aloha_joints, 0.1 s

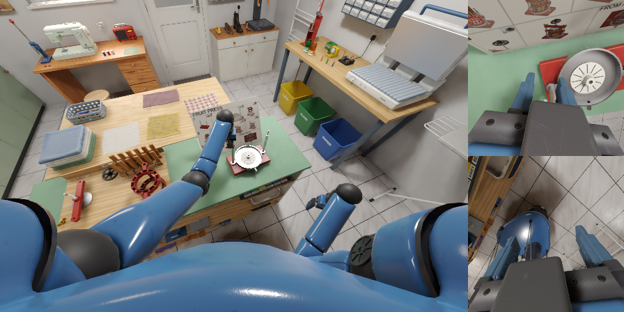R joints 40 -9 121 0 -112 -20, 300 -400 950, 0 0 -100, -34 -94 0, 94. L joints -17 38 64 -1 -96 19, 652 42 1001, 12 -1 -99, 2 -100 1, 38. Torso joints 790. Base. Camera 102 1 1704, 56 1 -83, 1 -100 0
[-0.304, 0.664, 1.124, -0.026, -1.670, 0.323, 0.40, 0.697, -0.160, 2.111, 0.000, -1.954, -0.348, 1.00, 0.790, 0.000, 0.000, 0.000]

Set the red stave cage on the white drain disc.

[-0.214, 0.561, 1.317, -0.021, -1.768, 0.293, 0.40, 0.698, -0.159, 2.109, 0.000, -1.953, -0.349, 1.00, 0.790, 0.000, 0.000, 0.000]
